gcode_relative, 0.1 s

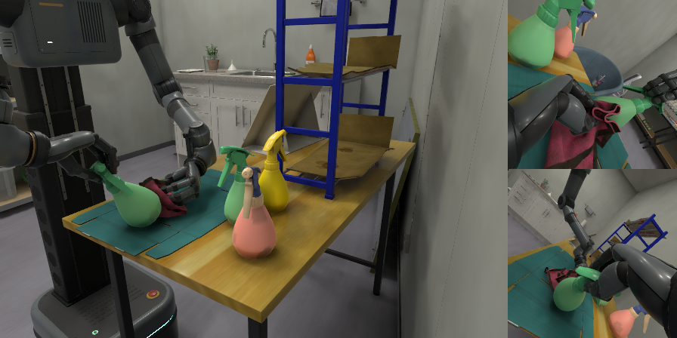R 461 -172 158, 5 55 -84, -12 83 54, 11, tips 18 34 123, 25 62 125, 6 59 124, -13 56 120. L 473 -35 63, -22 -95 -21, -97 19 14, 0, tips 12 -30 123, 23 -46 123, 6 -47 124, -12 -43 119. Base. Camera 1148 -534 413, -58 75 -34, 79 61 -1

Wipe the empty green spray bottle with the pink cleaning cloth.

T1 G91 G1 X0.0 Y0.0 Z0.0 A0.0 B0.0 C0.0 S0.0
T2 G91 G1 X-5.2 Y1.7 Z0.9 A-0.3 B0.8 C1.5 S0.0
T2 M100 (thumb) 0.0 -2.8 -3.0
T2 M100 (index) 0.0 1.1 -2.0
T2 M100 (middle) 0.0 1.5 -1.3
